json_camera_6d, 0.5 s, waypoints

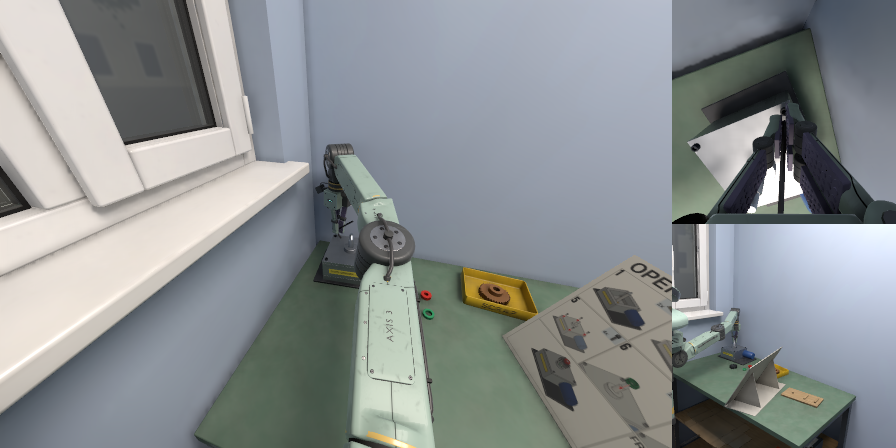R 3 14 792, -3 85 53, 59 -41 70, 3. Base. Camera 538, 0 -86 -51
{"arm": {"position": [0.003, 0.014, 0.792], "rotation": [-0.808, -0.327, 0.490, 0.588, -0.413, 0.696], "gripper": 0.003}, "base": [0.000, 0.000, 0.000]}

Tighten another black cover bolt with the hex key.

{"arm": {"position": [0.004, 0.008, 0.788], "rotation": [-0.813, -0.326, 0.482, 0.582, -0.418, 0.698], "gripper": 0.000}, "base": [0.000, 0.000, 0.000]}
